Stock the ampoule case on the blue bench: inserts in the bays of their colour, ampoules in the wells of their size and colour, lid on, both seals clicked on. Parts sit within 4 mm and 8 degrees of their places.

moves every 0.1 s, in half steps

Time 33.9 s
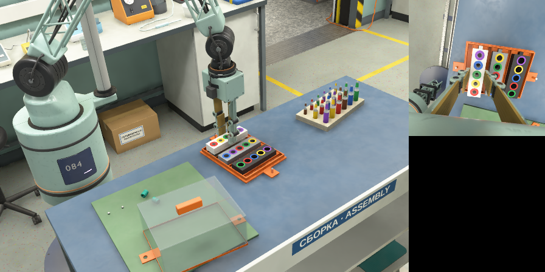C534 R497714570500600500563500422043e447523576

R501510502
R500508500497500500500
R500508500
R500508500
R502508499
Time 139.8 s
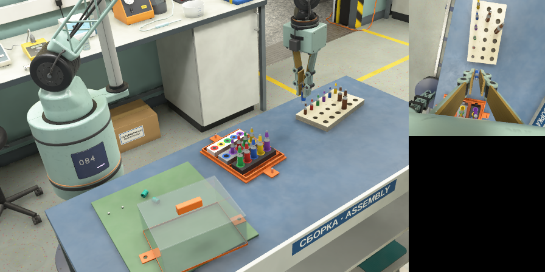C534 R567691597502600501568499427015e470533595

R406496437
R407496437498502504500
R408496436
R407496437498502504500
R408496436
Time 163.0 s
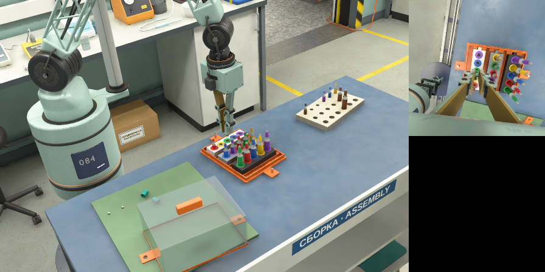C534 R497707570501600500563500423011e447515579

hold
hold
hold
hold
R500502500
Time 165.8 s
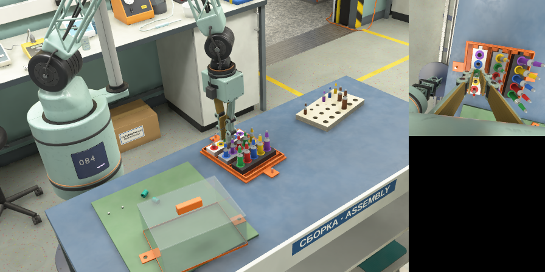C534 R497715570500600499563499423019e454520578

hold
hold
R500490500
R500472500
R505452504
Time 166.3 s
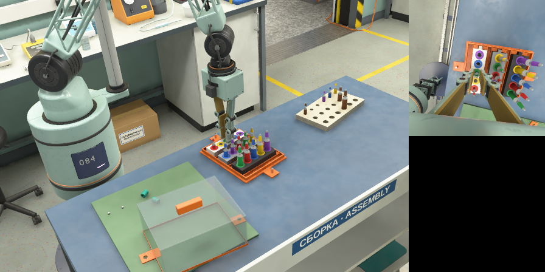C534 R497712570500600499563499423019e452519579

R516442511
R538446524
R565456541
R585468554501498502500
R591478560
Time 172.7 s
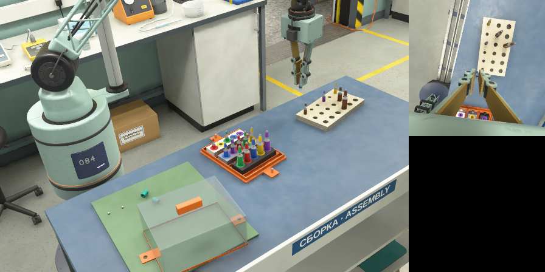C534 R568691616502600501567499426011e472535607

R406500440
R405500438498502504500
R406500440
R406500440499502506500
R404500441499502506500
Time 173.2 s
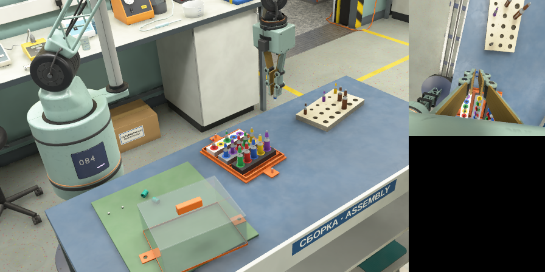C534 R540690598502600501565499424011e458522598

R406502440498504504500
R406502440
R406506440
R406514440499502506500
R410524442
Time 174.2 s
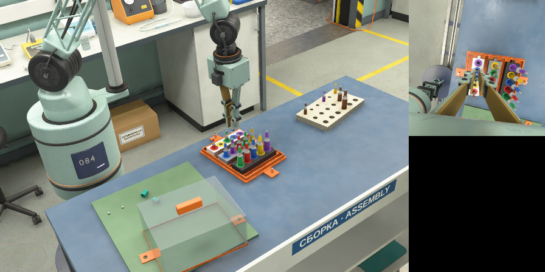C534 R502705575501600501563500422011e448516582

R500518500
R500506500
hold
hold
hold
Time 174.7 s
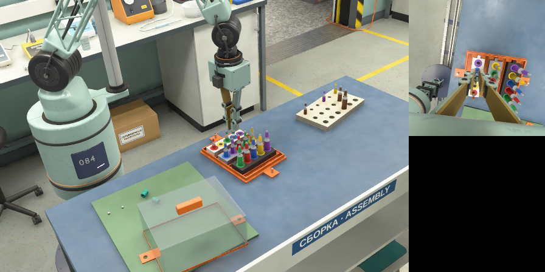C534 R502708575500600500563500422011e451517582

hold
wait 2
R499504498
R499506498
R499508498
R500508500
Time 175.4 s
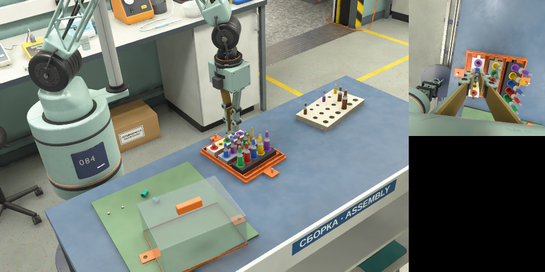C534 R502709575500600500563500422011e451518582

R500510500
R500510500
R500510500
R500512500
R500512500
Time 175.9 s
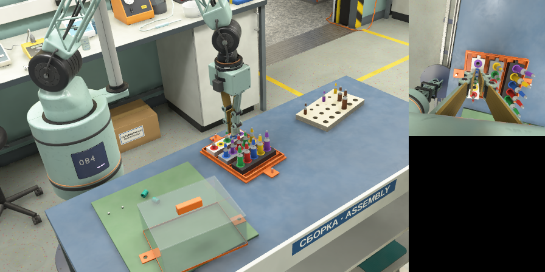C534 R502712575500600500563500422011e454520582

R500512500
R500512500
R500512500
R500510500
R500508500
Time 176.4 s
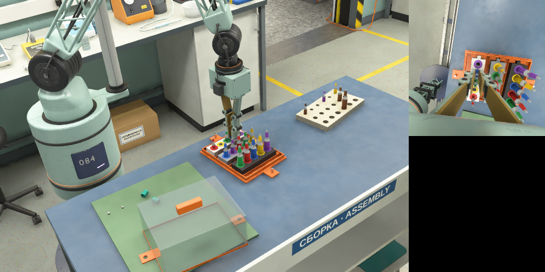C534 R503715574500600500563500422011e456522581

hold
hold
R499502498500500500508
hold
R500500500
hold
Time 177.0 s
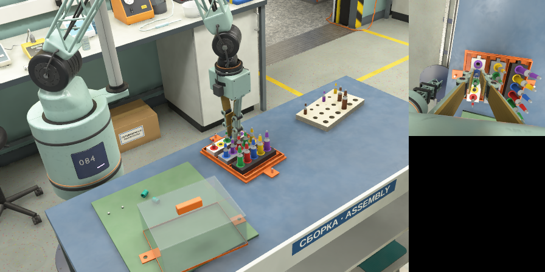C534 R502715574500600500563500422019e457522581

hold
hold
R500498500
R498482501
R501464502
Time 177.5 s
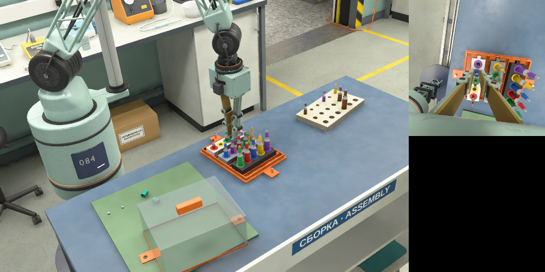C534 R502714574500600500563500422019e455521581

R509446506
R524442512
R549448529
R572458544498498501500
R588470552
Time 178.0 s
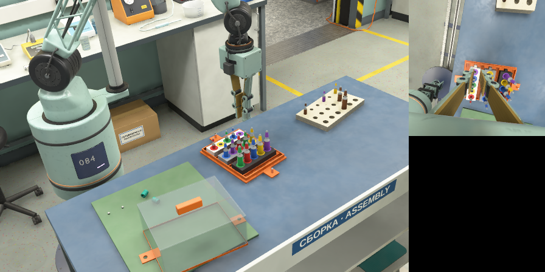C534 R512700580500600500563500423019e449516587

R592478557500498500500
R593486556502498499500
R594490557502498499500
R594490557503496498500
R593492556
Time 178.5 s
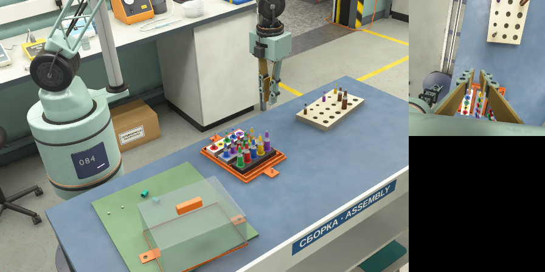C534 R539695597498600499566501424019e459523596

R592492554502498496500
R594492557
R594492557502498496500
R593490556502496496500
R590492555
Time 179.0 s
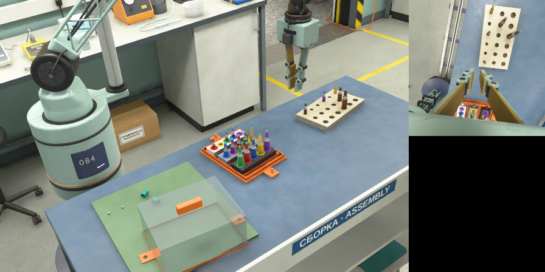C534 R564692612498600499567501426019e471534604

R592492557
R594494557502498496500
R593498556
R588506552502498496500
R579512546
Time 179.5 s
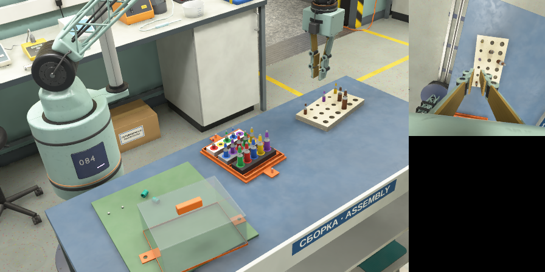C534 R588691627498600499568501427019e484550613

R555522531501498494500
R527528517
R510524507
R503516500
hold
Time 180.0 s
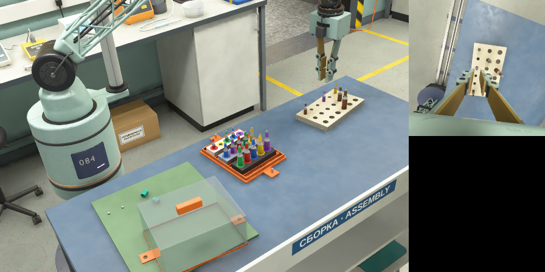C534 R593696630500600500569500427019e490558616

hold
R500500500
hold
hold
R500518500
R500540500
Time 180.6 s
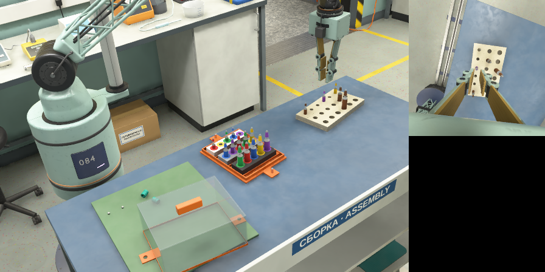C534 R593697630500600500569500427019e490558615

R503566500
R503576500
R500572500500500500500
R500554500
R497532500
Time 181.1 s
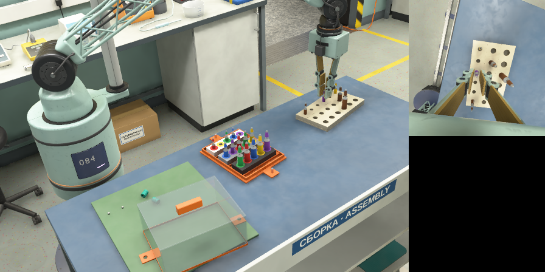C534 R594714630499600500569500427019e495567616

R500516500
R500504500
hold
hold
R500500500500500500490
R500500500
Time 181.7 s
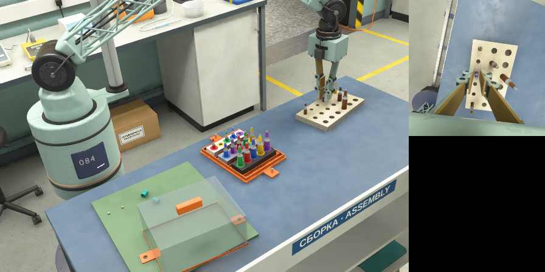C534 R594717630500600500569500427019e496568616

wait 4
R500500500500500500497
hold
hold
hold
R500482500
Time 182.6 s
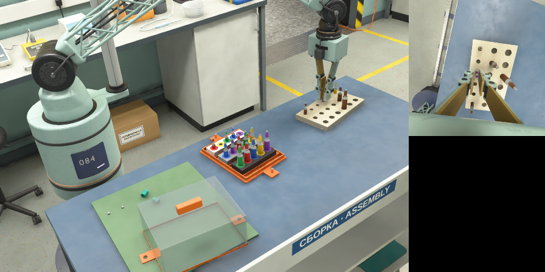C534 R594716630500600500569500427011e496568616

R496462498
R482448489
R463452477
R438460464
R417470452501502502500
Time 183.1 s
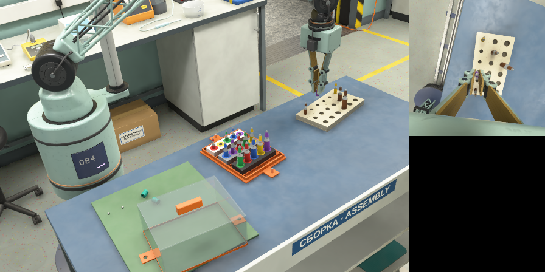C534 R586706626501600500569499427011e488555613

R408480446500504503500
R406488443
R405492446500502503500
R404492444500504503500
R406494443
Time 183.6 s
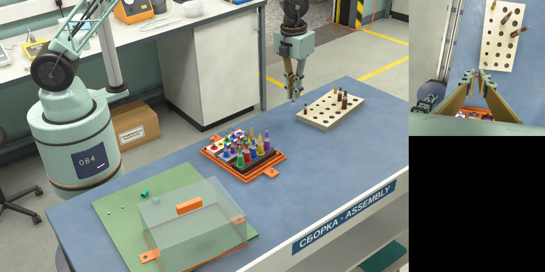C534 R558702609503600501566499425011e473536604

R406496443499502506500
R406496443
R406496443499502506500
R404496444499504506500
R406498443
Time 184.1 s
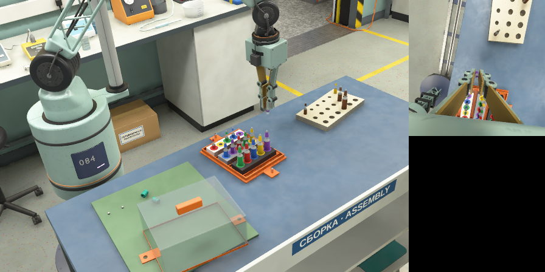C534 R535701596502600501565500424011e460524595

R407500444496502505500
R407504444496502505500
R412508448498504504500
R424514454
R451524471
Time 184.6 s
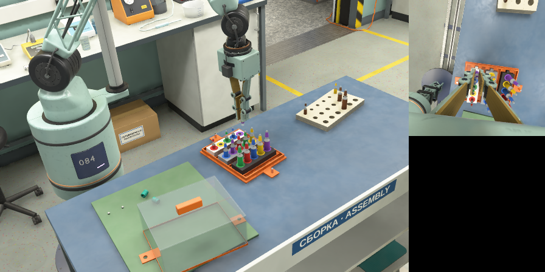C534 R510703581502600501563499422011e450516587

R477530485
R494528495
R499516498
R500506500
hold
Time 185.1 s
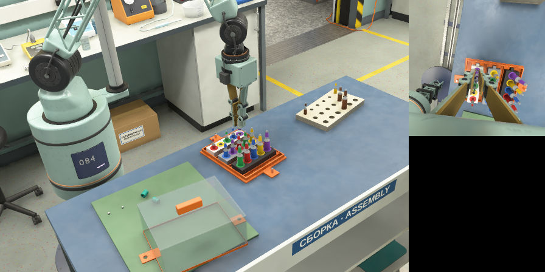C534 R508708579500600500563500422011e453519586

hold
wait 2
R500502500
R500508500
R499510498
R499512498
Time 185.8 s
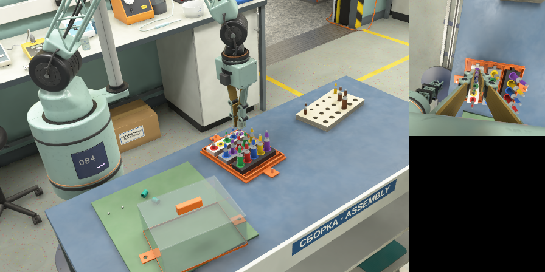C534 R508709579500600500563500422011e454520585

R500510500
R500512500
R500512500
R500512500
R500510500
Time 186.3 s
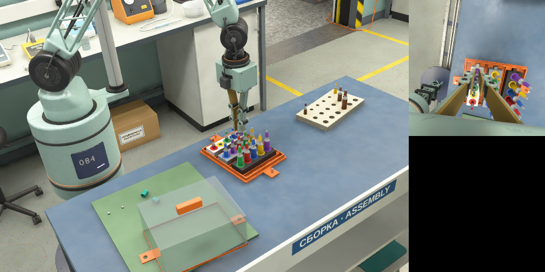C534 R508712579500600500563500422011e457522585

R500510500
R500512500
R500512500
R500508500
hold
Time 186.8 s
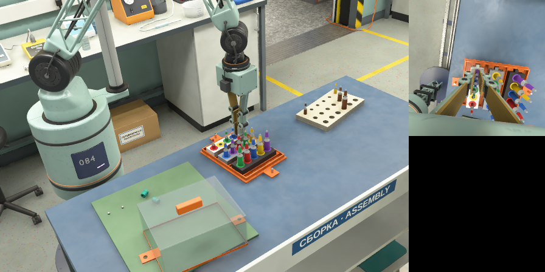C534 R508715579500600500563500422011e459523585

R500500500
hold
hold
R500500500500500500508
hold
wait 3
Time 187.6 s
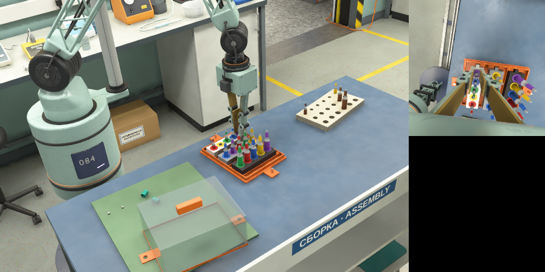C534 R508715579500600500563500422019e459523585

hold
hold
hold
R500490500
R500472500
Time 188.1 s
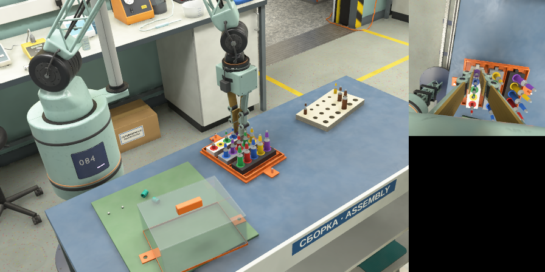C534 R508714579500600500563500422019e458523585

R505454504
R514444509
R534446522
R560456538
R582468551501498502500
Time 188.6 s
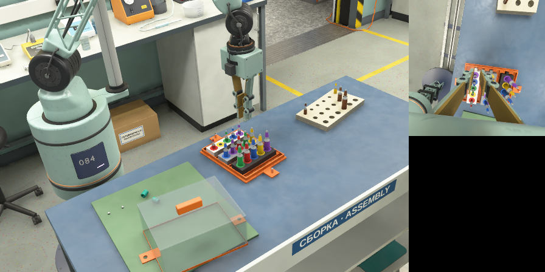C534 R515701584500600500563499422019e451517589

R590476558
R591484560500498500500
R591488560
R594492560500498497500
R593492558502496496500
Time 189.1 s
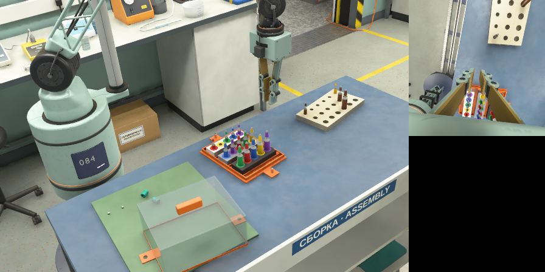C534 R537696598498600499564500423019e461525599

R593492558
R593492558502498496500
R593492558502498496500
R593494558502498496500
R591494560502498496500
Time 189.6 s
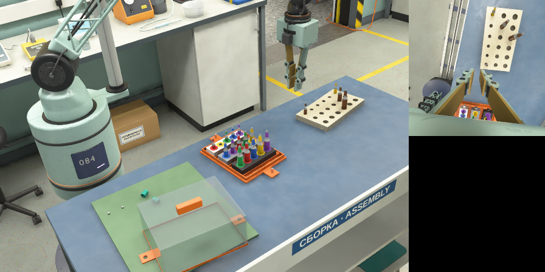C534 R564693615498600499566501425019e473536607

R591494560502498496500
R593494558502498496500
R593494558502498496500
R593496558502498496500
R594498560501496494500
